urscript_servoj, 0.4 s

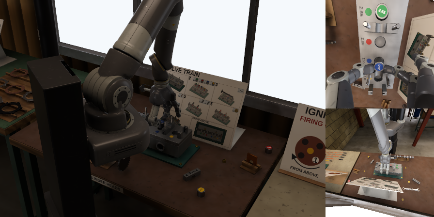R joints -18 42 25 123 -53 28 43, 390 280 134, 1 0 -100, 86 51 1, 21, tips 0 -25 159, 30 95 176, 0 20 161, -30 95 176. Torso joints 931. Base. Camera -316 -1042 1078, 41 76 -51, 88 -47 0
servoj([-0.3126, 0.7377, 0.4392, 2.1509, -0.9248, 0.4808, 0.7508])
rq_move(219)
set_thumb([0.000, -0.025, 0.159])
set_index([0.030, 0.095, 0.176])
set_middle([0.000, 0.020, 0.161])
set_ring([-0.030, 0.095, 0.176])
set_torso([0.931])
set_base([0.000, 0.000, 0.0000])

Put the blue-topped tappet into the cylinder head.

servoj([-0.3360, 0.7526, 0.4085, 2.1559, -0.9418, 0.4355, 0.7920])
rq_move(244)
set_thumb([0.000, -0.020, 0.156])
set_index([0.030, 0.094, 0.176])
set_middle([0.000, 0.011, 0.157])
set_ring([-0.030, 0.094, 0.176])
set_base([0.000, 0.000, -0.0001])
